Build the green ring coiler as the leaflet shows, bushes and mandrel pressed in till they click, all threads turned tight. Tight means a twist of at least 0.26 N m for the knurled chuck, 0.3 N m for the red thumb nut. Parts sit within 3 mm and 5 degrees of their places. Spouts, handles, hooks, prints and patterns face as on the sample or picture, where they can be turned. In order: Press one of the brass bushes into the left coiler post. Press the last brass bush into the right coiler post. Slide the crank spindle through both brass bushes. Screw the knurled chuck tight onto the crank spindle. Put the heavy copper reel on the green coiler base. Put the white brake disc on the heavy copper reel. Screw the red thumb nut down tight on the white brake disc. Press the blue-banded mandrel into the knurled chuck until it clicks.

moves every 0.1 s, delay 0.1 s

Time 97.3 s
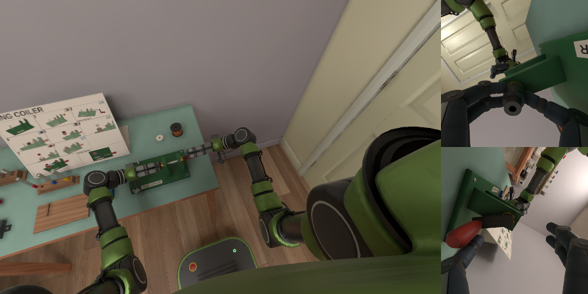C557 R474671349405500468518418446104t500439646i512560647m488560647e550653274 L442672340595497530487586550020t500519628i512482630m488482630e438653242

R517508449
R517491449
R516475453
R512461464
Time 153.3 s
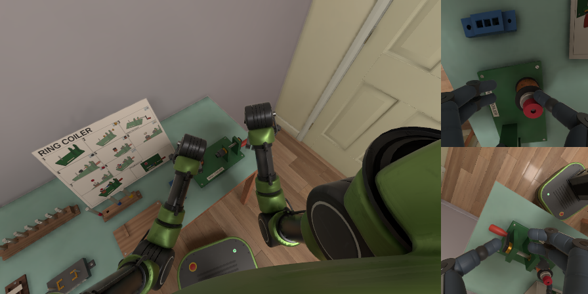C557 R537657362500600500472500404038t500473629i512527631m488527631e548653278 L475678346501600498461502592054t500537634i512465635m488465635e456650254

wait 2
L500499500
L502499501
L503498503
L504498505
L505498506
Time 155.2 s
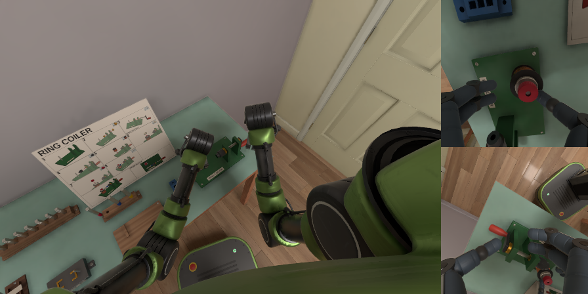C557 R537657362500600500472500404038t500473629i512527631m488527631e548653278 L481677351501600498461502592057t500540634i512465635m488465635e459648259

L509500495
L509499493t500489498
L508499492t500489497
L507500491
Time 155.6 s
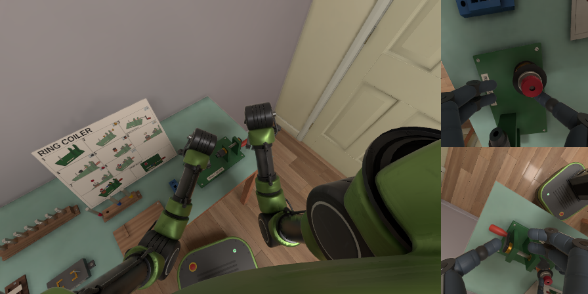C557 R537657362500600500472500404038t500473629i512527631m488527631e548653278 L483677350501600498461502592056t500538634i512465635m488465635e460648259

L505500489t500489497
L503500488t500490497
L501500489
L500500490t500496499
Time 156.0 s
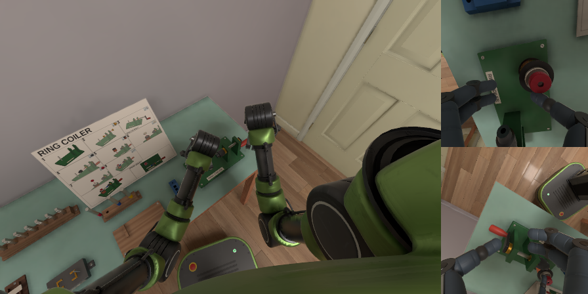C557 R536657362500600500472500404038t500473629i512527631m488527631e548653278 L485677348501600498462502592047t500530632i512465635m488465635e460649257

L500500491t500500501
L499500491t500502501
L499501490t500504502
L498501490t500505502
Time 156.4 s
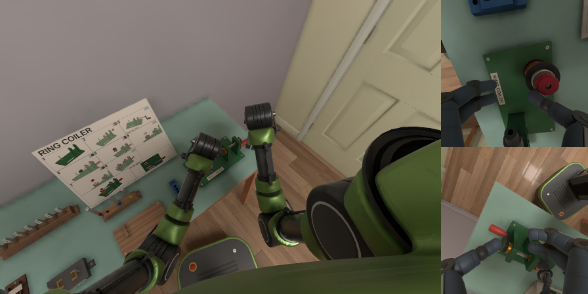C557 R536657362500600500472500404038t500473629i512527631m488527631e548653278 L486677346500600498461502592046t500529632i512465635m488465635e460649256

L497500490t500506502
L496500491t500506501
L494500491
L493501492t500505500
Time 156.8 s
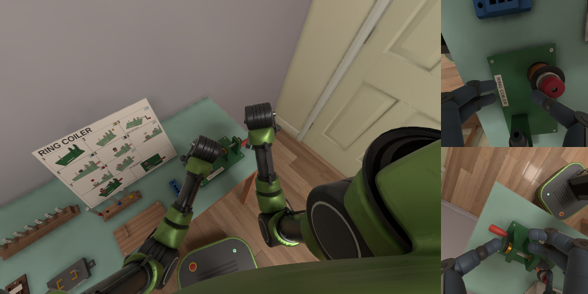C557 R536657362500600500472500404038t500473629i512527631m488527631e548653278 L485677343500600498462502592052t500534633i512465635m488465635e459650254

L491501492
L490501493t500504501
L489501494
L490501496
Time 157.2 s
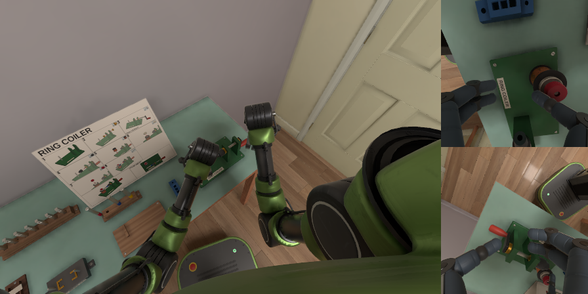C557 R536657362500600500472500404038t500473629i512527631m488527631e548653279 L484677342500600498462502592052t500535633i512465635m488465635e457651252

L490501498t500505501
L490501499
L489501500
L489501502t500506502
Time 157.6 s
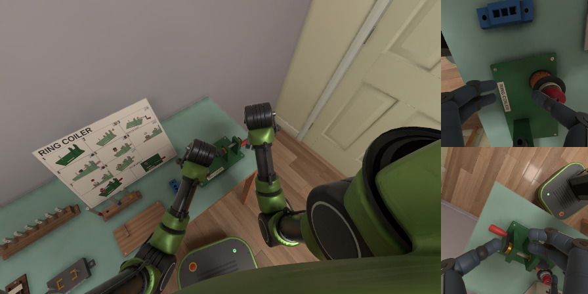C557 R536657362500600500472500404038t500473629i512527631m488527631e548653279 L482677341500600498462502592052t500534633i512465635m488465635e457651251

L490501503t500507502
L490502504
L490502505t500509502
L501500499500500500500t500510502
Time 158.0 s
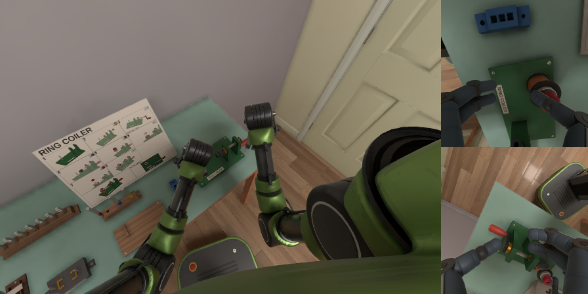C557 R536657362500600500472500404038t500473629i512527631m488527631e548653279 L479677342500600498461502592050t500533633i512465635m488465635e456651251

Lt500510502
Lt500510502
Lt500508501
hold
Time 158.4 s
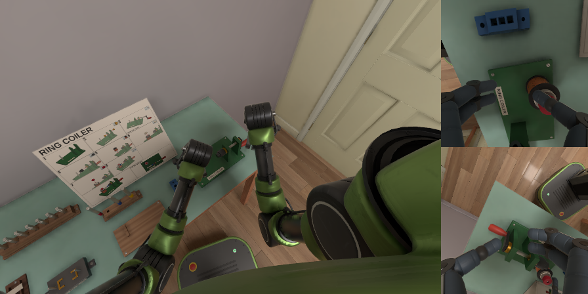C557 R537657362501600500472500404038t500473629i512527631m488527631e549653279 L480677341500600499461501592055t500537634i512465635m488465635e457651251

hold
L500501503500499500500t500496496i500505496m500505496
L497502505500496500500t500494496
L493502511500491500500t500494496
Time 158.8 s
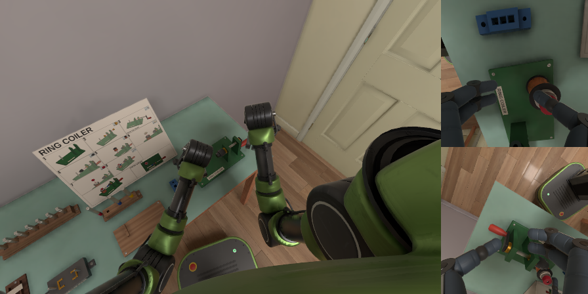C557 R537657362500600500472500404038t500473629i512527631m488527631e548653279 L479677341500600499459501591048t500534631i512469632m488469632e457651251

L490501516500486500500t500495498i500503499m500503499
L489500523500481500500t500499500i500501500m500501500
L492500528501479500500t500499500i500503499m500503499
L497501530501478500500t500502502i500502500m500502500
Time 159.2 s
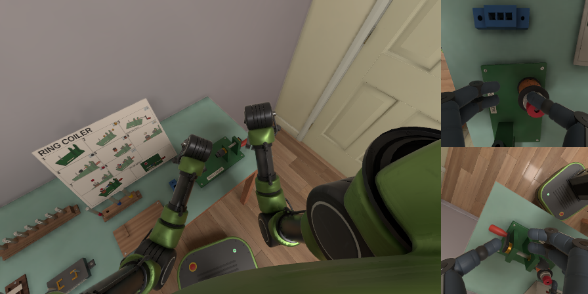C557 R537657362500600500472500404038t500473629i512527631m488527631e548653279 L476678348501600499441501581038t500527628i512472630m488472630e458649257

L503501528501479500500
L506500523501482500500
L506500515500487501500
L504500508500492501500
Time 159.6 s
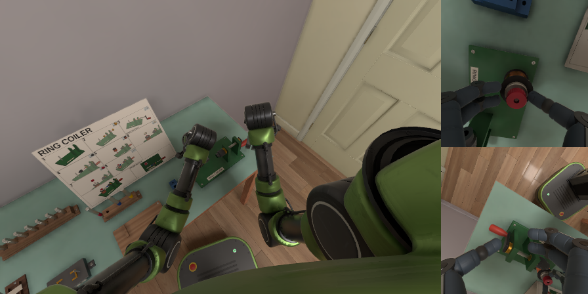C557 R536657362500600500472500404038t500473629i512527631m488527631e548653278 L477678355500600499427501569039t500529630i512473631m488473631e461646264

L502500503500496500500
hold
hold
hold
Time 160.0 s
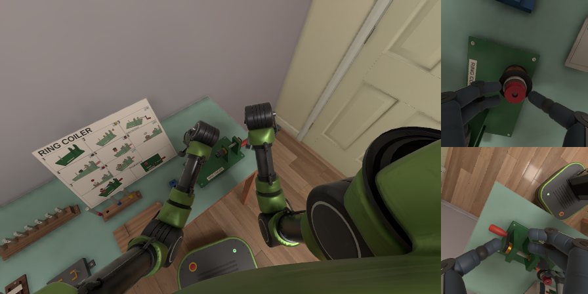C557 R537657362500600500472500404038t500473629i512527631m488527631e548653278 L478678356501600499426501567039t500529630i512473631m488473631e462645266

Lt500495500i500504500m500504500
Li500505500m500505500
Lt500494500i500505500m500505500
Lt500494500i500505500m500505500
Lt500494500i500505500m500505500
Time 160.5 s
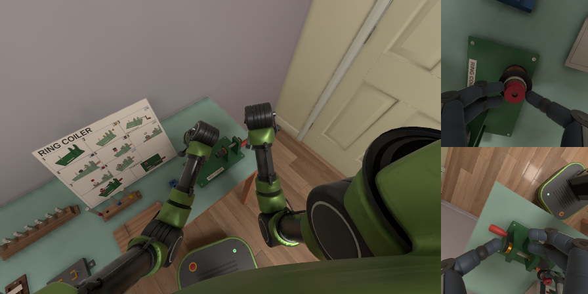C557 R537657362500600500472500404038t500473629i512527631m488527631e548653278 L478678356501600500426501567028t500523630i512478631m488478631e462645266

Lt500499499i500505500m500505500
Li500500499m500505500
L500500498500501500500i500500499m500505500
L500500498500508500500m500505500
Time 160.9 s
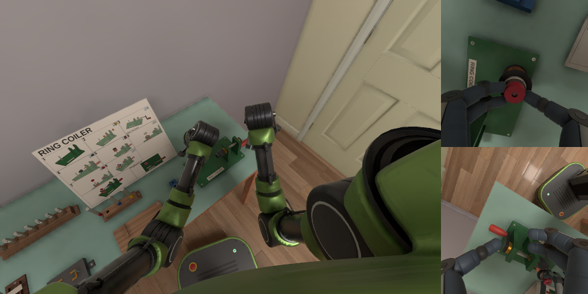C557 R537657362500600500472500404038t500473629i512527631m488527631e548653278 L478678356501600499426501567023t500522630i512480631m488483631e462645266

L500499498500516500500m500505500
L500499498501522500500m500502500
L500499498501525500500t500492496i500506498m500504497
L500499498501526500500t500484491i500511495m500509494
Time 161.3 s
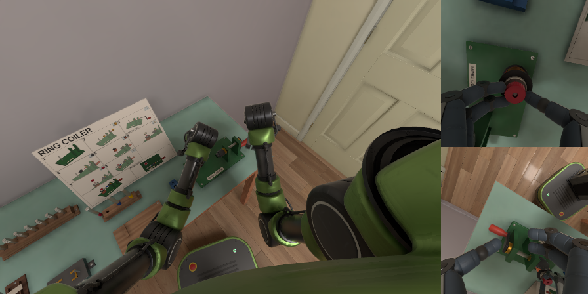C557 R537657362500600500472500404038t500473629i512527631m488527631e548653278 L478678356500600499437501578022t500522630i512479630m488487631e460646263

L500499498500527500500t500480487i500515493m500513492
L500498497500527500500t500480487i500515493
L499498497500527500500i500517492m500512493
L499498496501527500500t500482489m500511494
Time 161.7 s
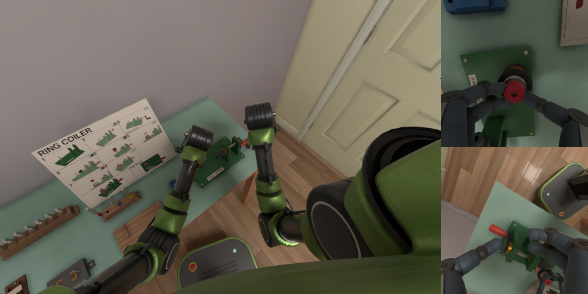C557 R536657362500600500472500404038t500473629i512527631m488527631e548653278 L478679355500600499462501592015t500518627i512480630m488491629e458647260

L498498496501527500500m500510494
L498498496501527499500
L498498497501526499500
L498498497501520500500
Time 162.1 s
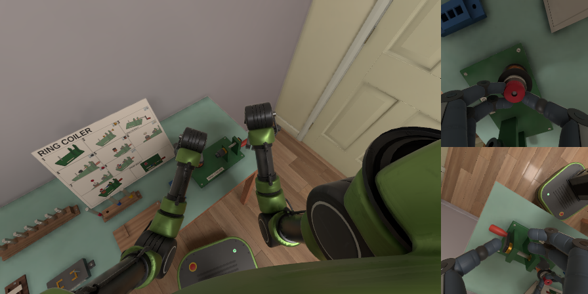C557 R536657362500600500472500404038t500473629i512527631m488527631e548653278 L479679355500600499489501599015t500518627i512480630m488492629e456648258

hold
hold
hold
hold
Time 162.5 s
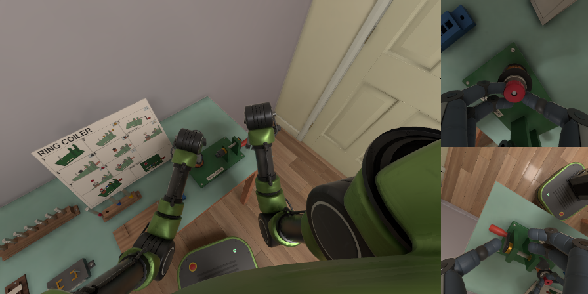C557 R536657362500600500472500404038t500473629i512527631m488527631e548653278 L479679355500600499503501600014t500518627i512480630m488492629e456649258

hold
L499499498500500500500
Lt500483490i500518491m500508495
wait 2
L498498498t500489494i500511495m500505497
L497498498t500498499i500502499m500501499
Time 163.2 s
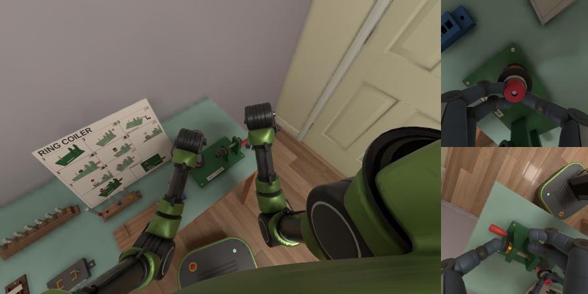C557 R536657362500600500472500404038t500473629i512527631m488527631e548653278 L479679355499600499503501600016t500519628i512480630m488492629e456649258

Lt500501500i500499500m500499500
L496498498500500499500t500502500i500498500m500498500
L496498498500496499500t500503500i500497500m500497500
L496498498500491499500t500506500i500494500m500491500
L496498499501484500500t500510501i500494500m500482500
